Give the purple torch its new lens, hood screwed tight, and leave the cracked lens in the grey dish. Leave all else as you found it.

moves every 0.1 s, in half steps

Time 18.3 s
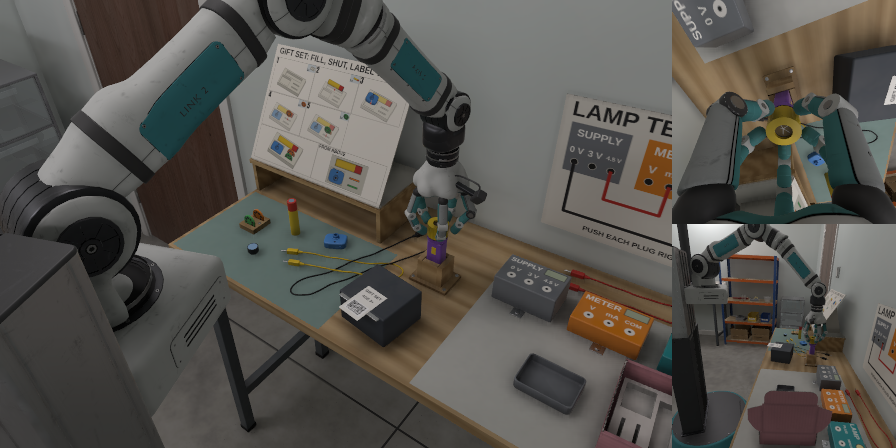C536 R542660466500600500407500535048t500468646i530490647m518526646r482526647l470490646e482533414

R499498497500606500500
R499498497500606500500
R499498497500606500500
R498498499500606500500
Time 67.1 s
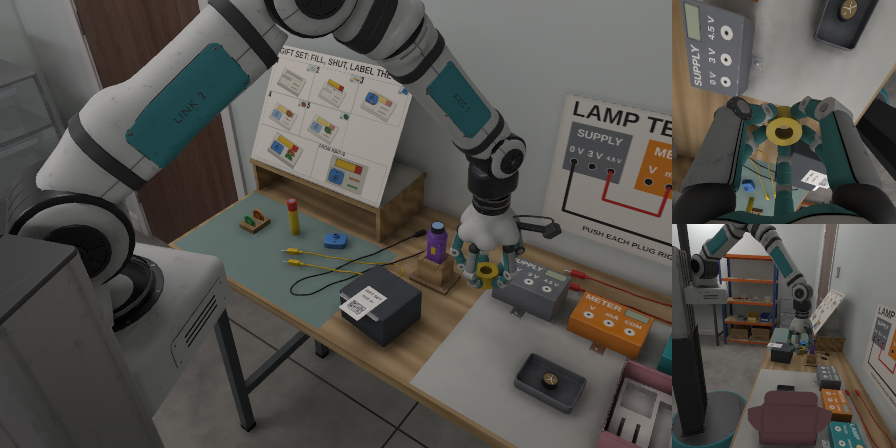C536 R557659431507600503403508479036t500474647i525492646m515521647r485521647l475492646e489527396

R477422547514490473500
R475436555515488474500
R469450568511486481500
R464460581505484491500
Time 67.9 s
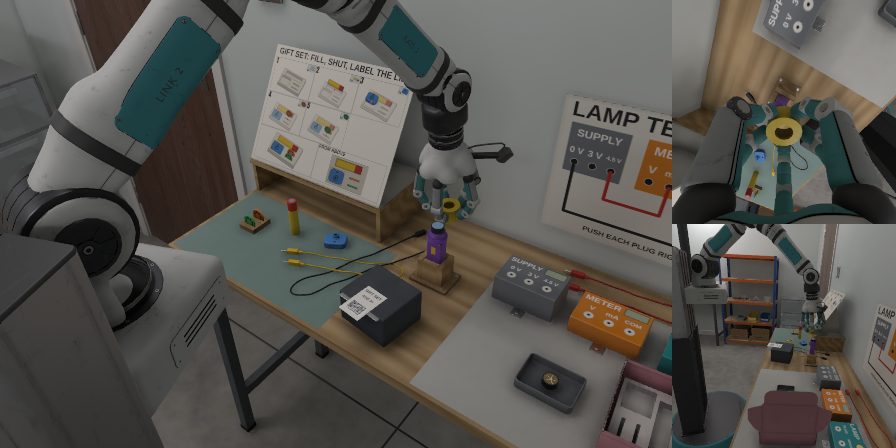C536 R544646461509599506410511458036t500474647i525492646m515521647r485521647l475492646e476519405

R479508539486492520500
R485506526489494514500
R491502511
hold
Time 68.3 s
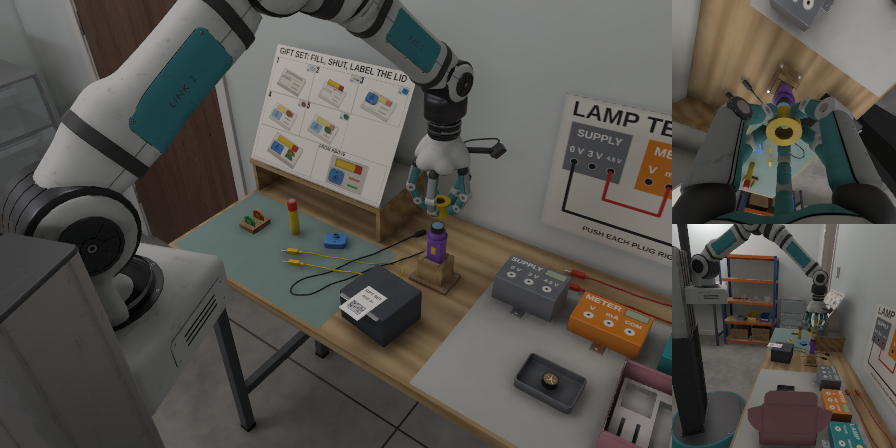C536 R541647466500600500411500455036t500474647i525492646m515521647r485521647l475492646e478526411

R499498497
hold
R498500499
R498510499
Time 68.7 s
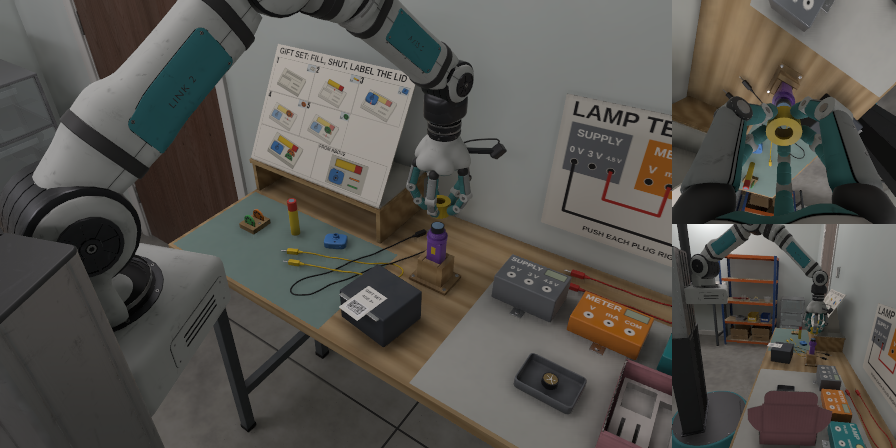C536 R542647466500600500411500455036t500474647i525492646m515521647r485521647l475492646e478526411

R498522499
R498532499
R498534499
R497530498
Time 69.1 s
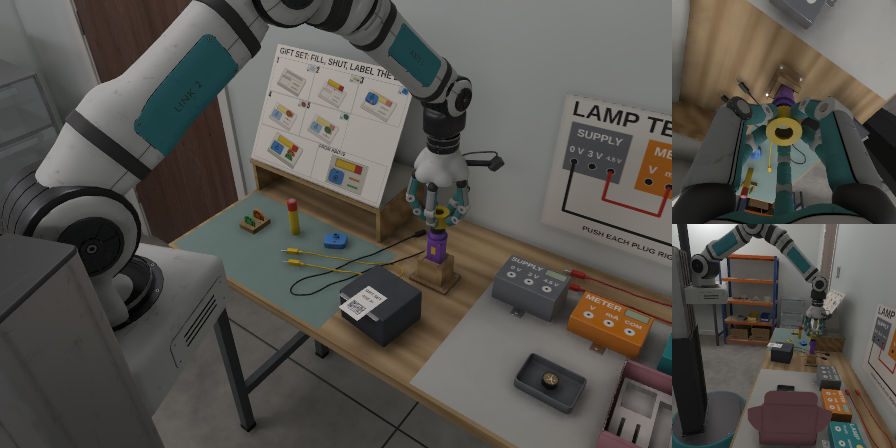C536 R541654466500600500411500455036t500474647i525492646m515521647r485521647l475492646e480529413

R498524499500502500500t500512495i486504493m491487493r509487493l514505494
R497516498500512500500
R498512499500522500500
R498508499501530498500
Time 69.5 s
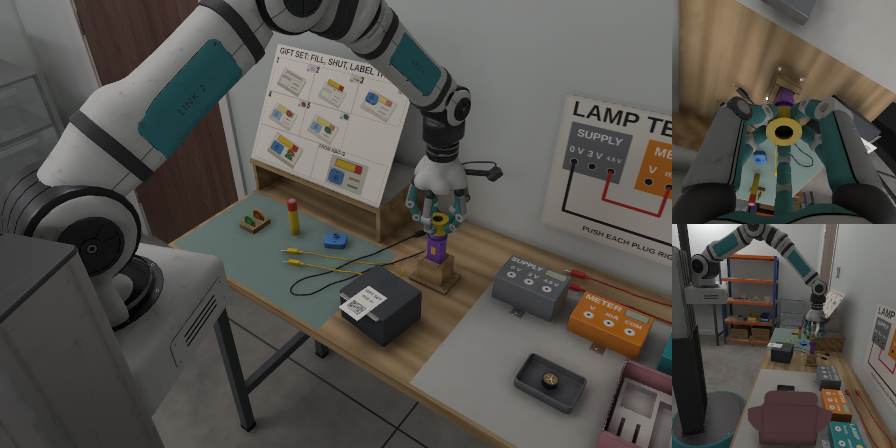C536 R541658466500600500406500465036t500474647i525492646m515521647r485521647l475492646e481532414

R499506497501536498500
R499504497500538500500
R498504499500538500500m490486492l514505493
R498504499500534500500
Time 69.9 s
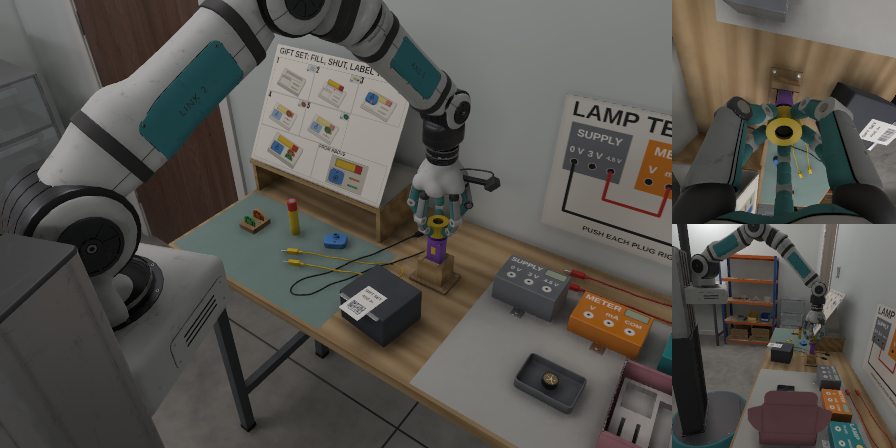C536 R541660466500600500400500492036t500474647i525492646m515521647r485521647l475492646e481532414

R498502499500526500500
R499500497500514500500
hold
hold
hold
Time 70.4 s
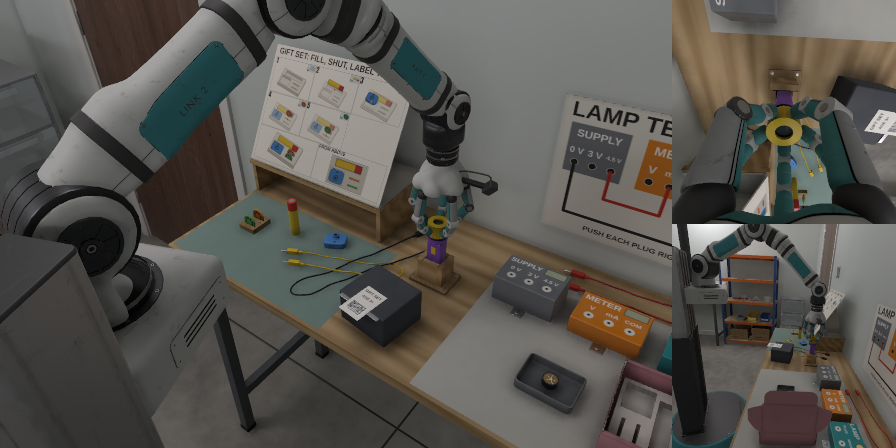C536 R542660466500600500400500501036t500474647i525491646m515521647r485521647l475492646e481533414

R497500498500528500500t500514494i483505492m489485491r511485491l516505492
R497500498500560500500m489484491r511484491l517505492
R498500499500584500500
R498500499500600500500m488484491
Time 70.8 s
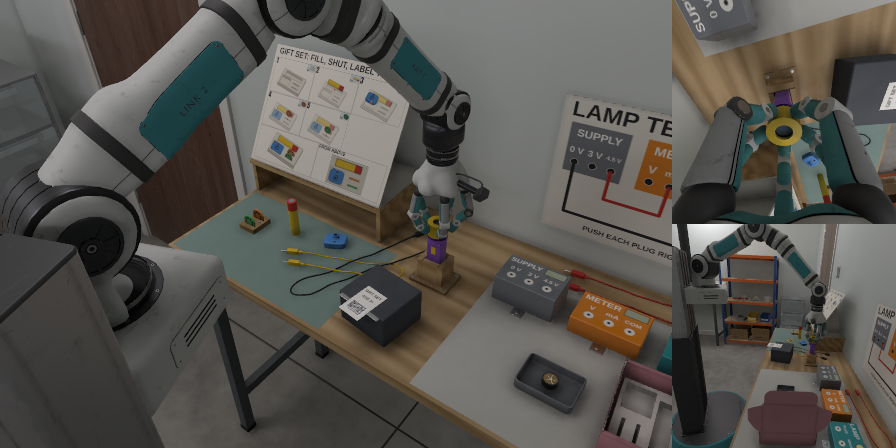C536 R541660466500600500407500537036t500474647i525491646m515521647r485521646l476492646e481533414

R498500499500608500500
R497500498500610500500
R497500498500610500500
R498500499501610498500
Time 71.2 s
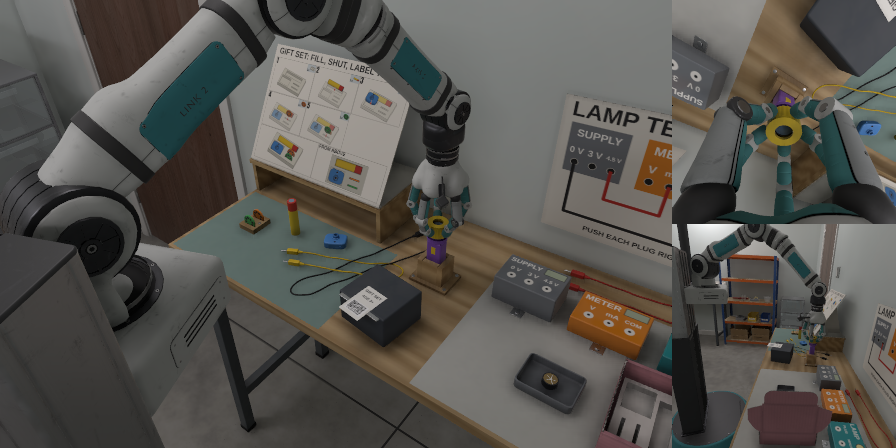C536 R541660466500600500453500588036t500474647i525491646m515521647r485521646l475492646e481533414

R498500499501610498500
R497500498502608501500
R497500498502608501500
R498500499500610500500
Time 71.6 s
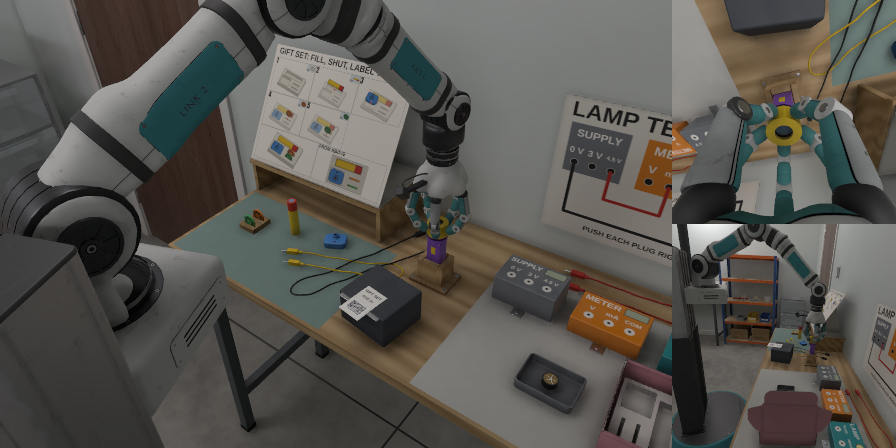C536 R541660466500600500540500592036t500474647i525491646m515521647r485521647l475492646e481533414

R498500499500610500500
R498500499500610500500
R497500498500610500500
R497500498500610500500
